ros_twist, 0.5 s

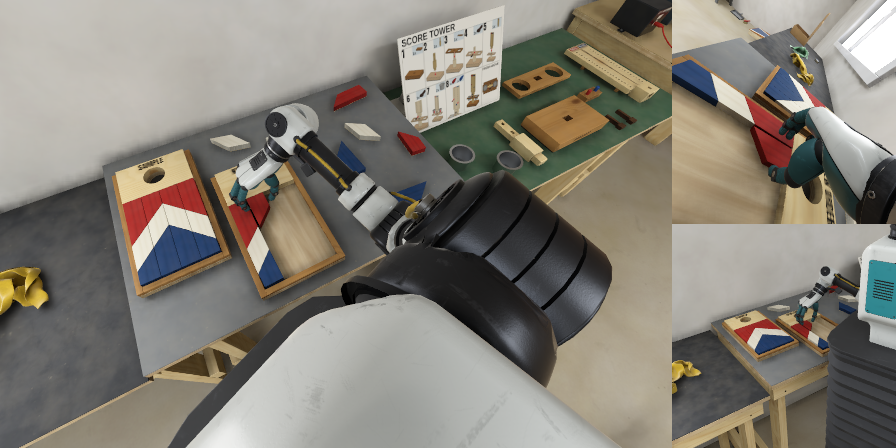R 457 -237 51, 6 14 -99, 34 93 15, 52, tips 15 13 124, 23 80 125, 6 80 125, -10 41 64, -21 39 57. Base. Head -48 60. Camera 38 -55 667, 33 -37 -87, -74 -67 0

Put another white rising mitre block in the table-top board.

twist: {linear: {x: 0.103, y: -0.153, z: 0.021}, angular: {x: -0.18, y: 0.14, z: -0.94}}
gripper: {position: 0.055}
thumb: {thumb_x: 0.000, thumb_y: 0.000, thumb_z: 0.000}
index: {index_x: 0.000, index_y: 0.000, index_z: 0.000}
middle: {middle_x: 0.000, middle_y: 0.000, middle_z: 0.000}
ring: {ring_x: 0.000, ring_y: 0.000, ring_z: 0.000}
little: {little_x: 0.000, little_y: 0.000, little_z: 0.000}
cmd_vel: {linear: {x: 0.000, y: 0.000}, angular: {z: 0.000}}
head: {pan: 0.00, tilt: 0.00}
